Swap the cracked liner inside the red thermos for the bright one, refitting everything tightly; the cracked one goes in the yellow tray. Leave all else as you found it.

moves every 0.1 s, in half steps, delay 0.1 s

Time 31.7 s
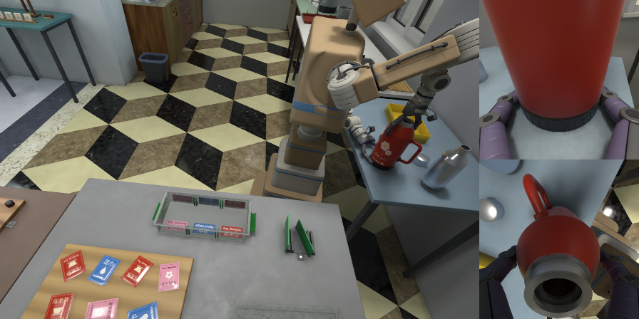C545 R675650452500600500405500468100t500441646i500556647e645549415 L675691454534519408406500466099t500559647i500443647e617663561

R499496497501382498500
R499496497501380498500
R498494499501380498500e496494509
R500494500501378498500e501502498
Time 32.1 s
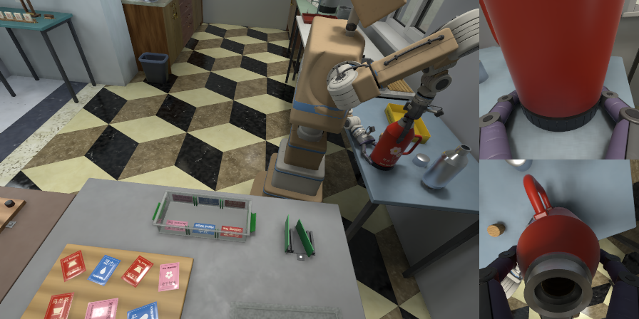C545 R675650451500600499460499408100t500441646i500557647e643545418 L675692454534519408406501466099t500559647i500443647e617663561

R500494500501378498500
R502494501501378498500e502502496
R500494500501382498500
R500494500500392500500
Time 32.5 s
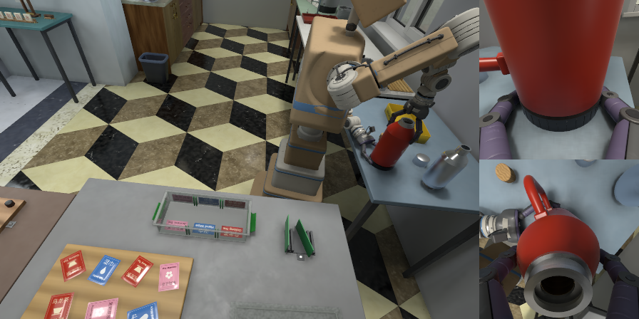C545 R676650451501600499544499410100t500441646i500557647e643545418 L675692454534519408406500466099t500559647i500443647e617663561

R500494500502414501500
R500494500502438501500
R500494500501470498500
R497496501500490500500
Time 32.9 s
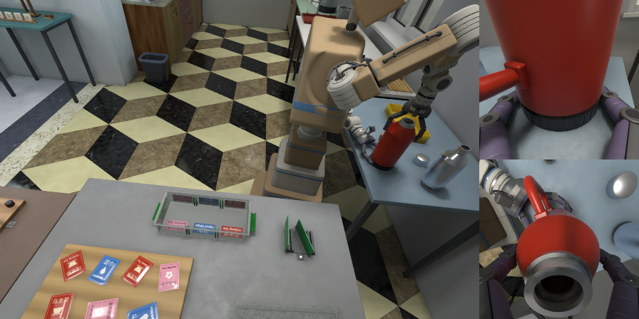C545 R676650451501600500584499446100t500441646i500557647e642544419 L675692454534519408406500466099t500559647i500443647e617663560

hold
R498494499500500500500
Lt500473500i500542496
Lt500494501i500510501
R497492501500502500500 Lt500502500i500499500
R497488501500512500500 Lt500503500i500496500
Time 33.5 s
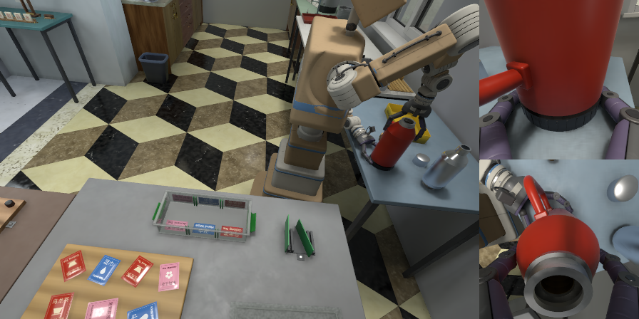C545 R676650451501600500585499448100t500441646i500556647e642543420 L675691454534519408406500466101t500560647i500442647e617663560

R497486501500530500500 Lt500507499i500493500
R498488499500564500500 Lt500511499i500486500
R496494500500596500500 Lt500509499i500489499
R494496499500612500500 Lt500504500i500496499
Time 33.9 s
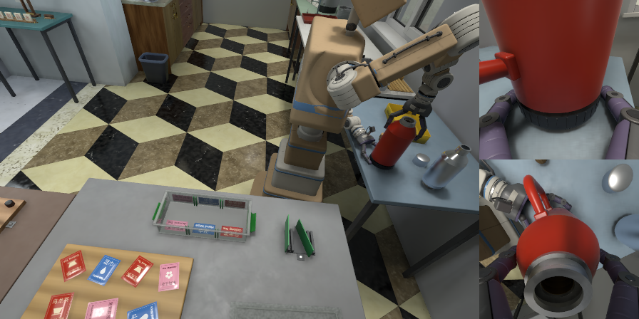C545 R676648451501600500571499430100t500441646i500556647e642544418 L675692454534519408406500466116t500567646i500434647e617663561

R494496499500618500500
R495494502500624500500 Li500501500
R495494502500622500500e510516487 Lt500499500
R495496502500622500500
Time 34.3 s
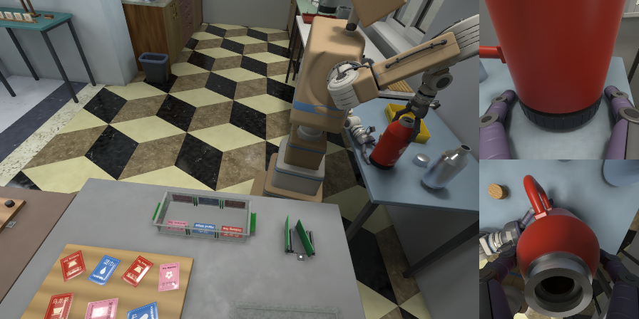C545 R676648451500600499496499400100t500441646i500556647e645547415 L675692454534519408406500466124t500572646i500430647e617663560

R495496502500624500500
R497496503501624498500e509518489
R498494504501624498500
R498494504500622500500
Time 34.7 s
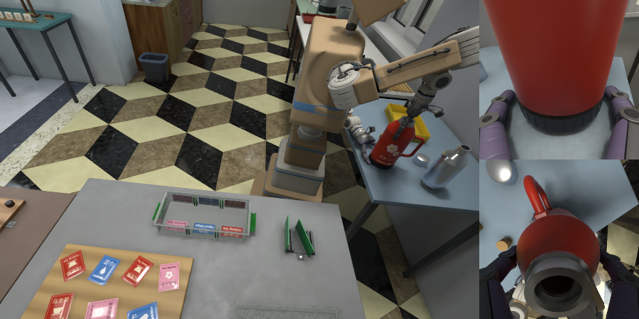C545 R675648451500600500421500438100t500441646i500556647e647551412 L675692454534519408406500466124t500571646i500430647e617663560

R498496504502622501500
R498496504500622500500e510520491
R499496502500624500500
R499494502500624500500
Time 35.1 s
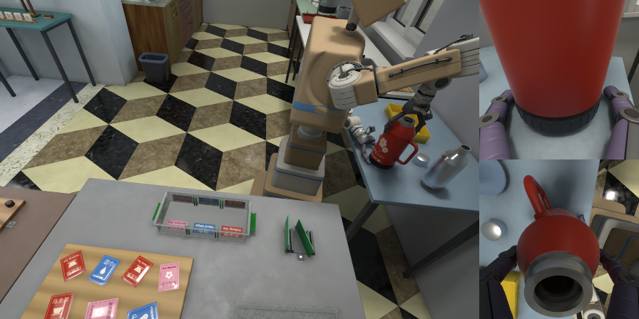C545 R675648452500600500402500519100t500441646i500557647e649555409 L675692454534519408406500466124t500571646i500430647e617663561

R501496503502624501500e508518492
R501496503502624501500
R500496500500622500500e506514496
R500494500500624500500e502504501
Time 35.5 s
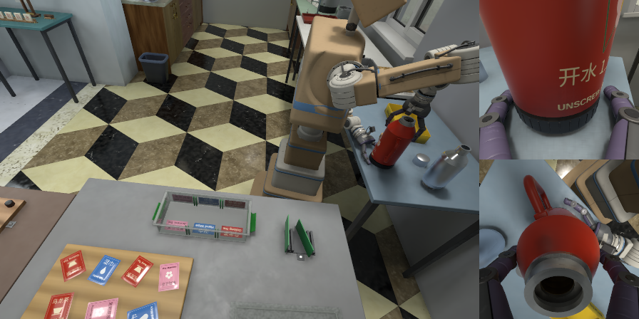C545 R676648452500600501452499588100t500441646i500557647e650559408 L675692454534519408406500466124t500571646i500430647e617663560

R500494500500624500500e500502500
R500494500502622501500e497496501
R499496497502622501500e499500497
R499494497502618501500e500498500
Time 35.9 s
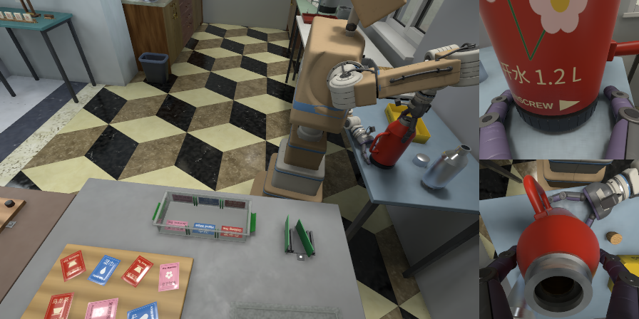C545 R676648452501600501536499593100t500441646i500556647e651560407 L675692454534519408406500466124t500571646i500430647e617663561

R499496497500608500500e499498502
R499500497500580500500
R498504499500550500500
R498502499500522500500
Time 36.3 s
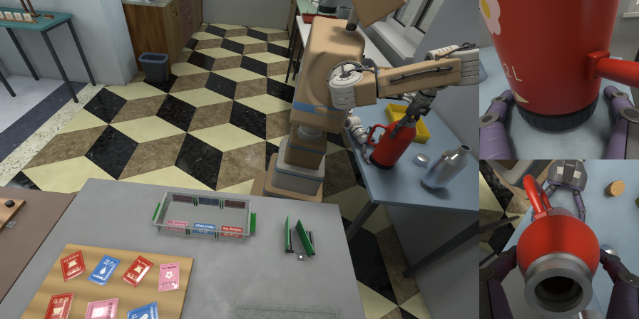C545 R677649452501600501590499544100t500441646i500556647e650560407 L675692454534519408406500466124t500571646i500430647e617663561

hold
hold
hold
Lt500491500i500508500
Lt500488500i500512500
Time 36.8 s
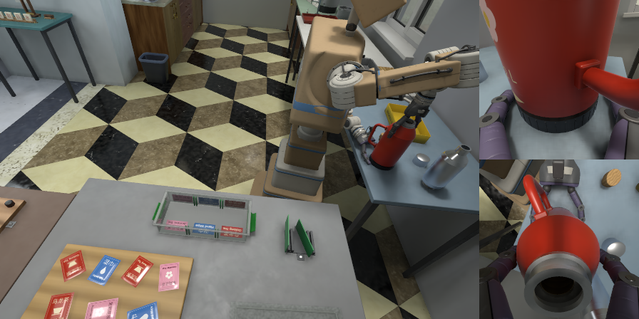C545 R677650451501600501594499535100t500441646i500556647e651561407 L675692454534519408406500466124t500571646i500430647e617663561

Lt500489500i500511500
Lt500493500i500511500
Li500497500
Lt500496502i500516502
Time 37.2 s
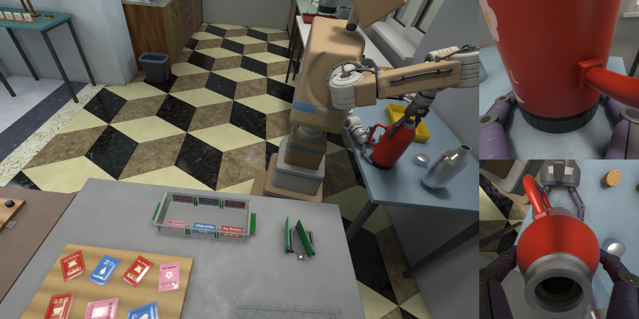C545 R677650451501600500593499535100t500441646i500556647e651561407 L675692454534519408406500466103t500559646i500439646e617663561

Lt500480503i500540499
Lt500465499i500562489
R497494501501498498500 Lt500462498i500560488
R499494502501486498500 Lt500458495i500561485
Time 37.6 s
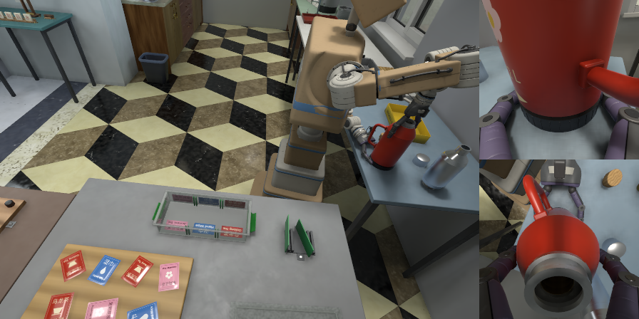C545 R676650451500600500593499536100t500440646i500556647e651561407 L675692454534519408406500466099t500559647i500443647e617663561

R499494502501464498500e497490503
R498494504501432498500
R497494503501406498500
R497494503501390498500e493482510
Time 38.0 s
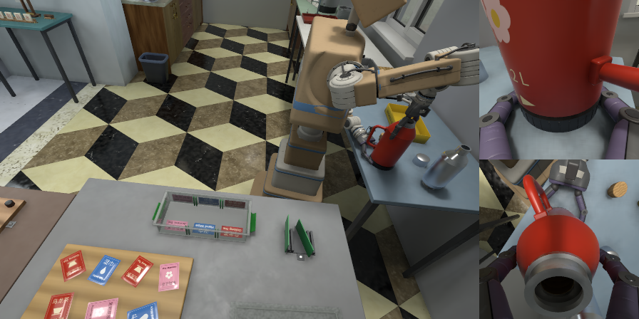C545 R676650452500600501582499558099t500440646i500556647e650560408 L675692454534519408406500466099t500558647i500442647e617663561

R497494503501384498500
R496494505501380498500
R496494505501380498500e490478513
R497494503501382498500
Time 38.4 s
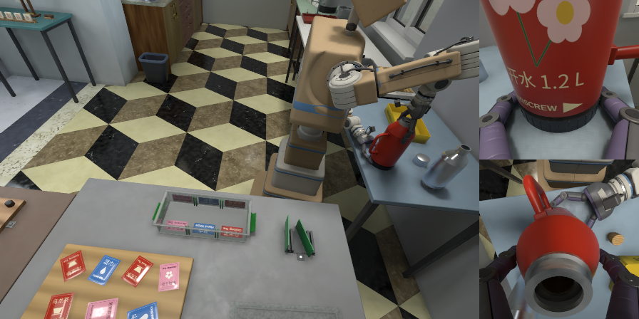C545 R676649452500600501516499599099t500440646i500556647e649556410 L675692454534519408406500466099t500558647i500442647e617663561

R495494502500382500500
R496496500500380500500
R496496500500380500500e490480513
R494496498502382501500
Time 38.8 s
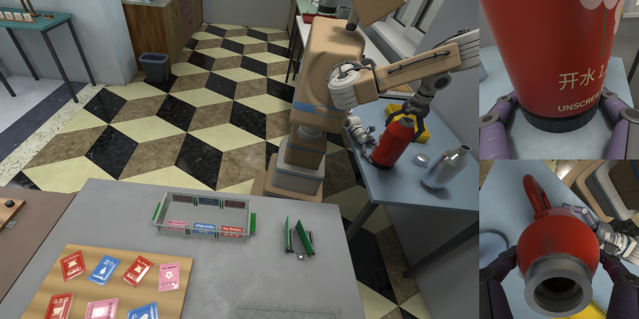C545 R676649452500600500438500578100t500441646i500556647e647552412 L675691454534519408406500466099t500558647i500442647e617663561

R494496498500390500500
R496496498500412500500
R496496500500442500500e495490511 L500498500
R497496501500470500500
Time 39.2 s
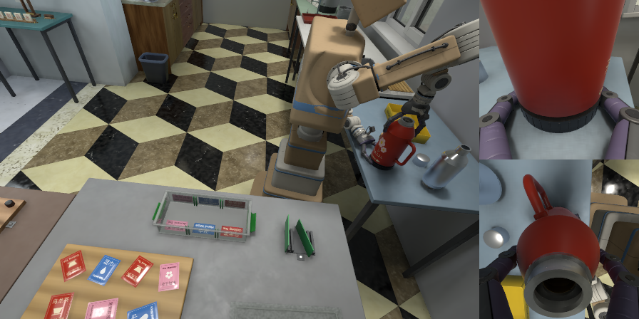C545 R675649452500600500401500515100t500441646i500556647e645549414 L675691454534519408406500466099t500558647i500442647e617663561

hold
hold
R498494499 Lt500463498i500556489
R498492499500502500500 Lt500483501i500527500
R497490501500510500500 Lt500501500i500499500
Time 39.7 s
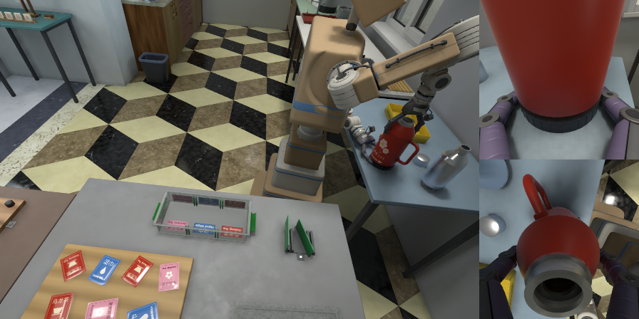C545 R675649452500600500400500501100t500441646i500556647e645547415 L675691454534519408406500466099t500558647i500443647e617663561

R497486501500524500500 Lt500502500i500497500
R497488501500558500500 Lt500504500i500495500
R499490502500590500500 Lt500512499i500487500
R499494502502612501500t500542496e509518489 Lt500512499i500486499
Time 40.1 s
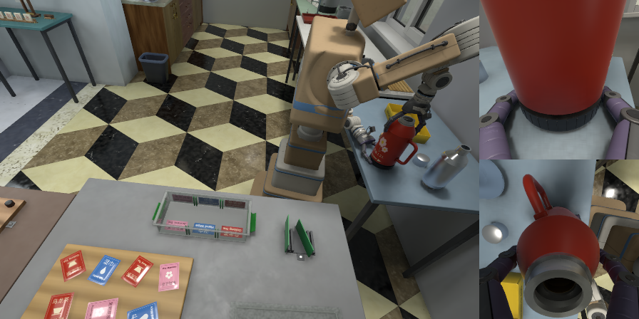C545 R675648452500600500402500521100t500441646i500556647e645548414 L675692454534519408406500466106t500562646i500439647e617663561

R501496503502622501500 Lt500507500i500493500
R501496503500624500500 Lt500501500i500501500
R502494501500624500500e511520490 Lt500498500i500503500
R500494500500622500500 Lt500498500
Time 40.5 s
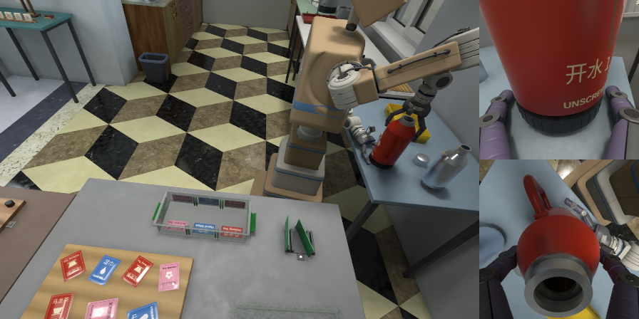C545 R676648452500600501449499586099t500441646i500557647e647552411 L675692454534519408406500466126t500573646i500428647e617663561

R501496498500624500500
R501496498500624500500e508520491
R499496497502622501500
R498494499502620501500e506516492
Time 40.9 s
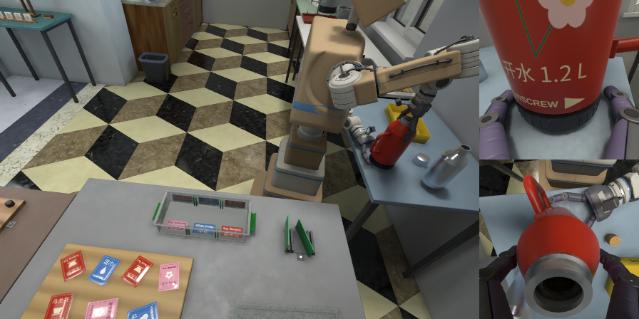C545 R676648452500600501533499595099t500441646i500557647e649556409 L675692454534519408406500466124t500571646i500430646e617663561

R498496499500612500500
R498500499500586500500
R498504499500556500500
R498502499500528500500
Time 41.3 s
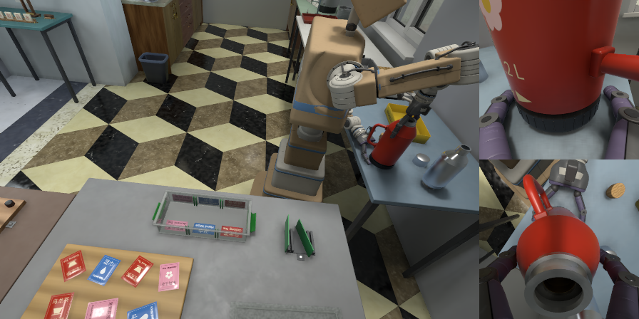C545 R676648452501600501588499547099t500441646i500557647e650560407 L675692454534519408406500466124t500571646i500430646e617663561

hold
R497496501
hold
Lt500494500i500506500
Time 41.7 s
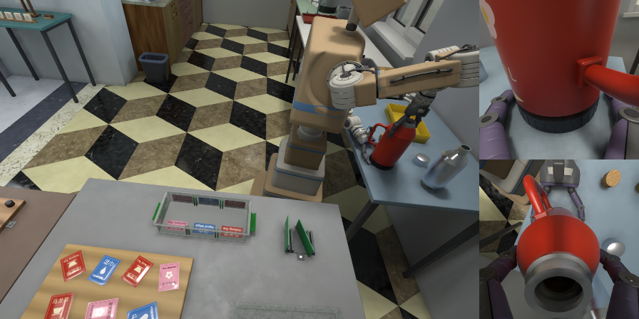C545 R677649452501600501594499535099t500441646i500557647e651561407 L675692454534519408406500466124t500571646i500430646e617663561

Lt500488500i500512500
Li500512500
Lt500492500i500512500
Li500499500
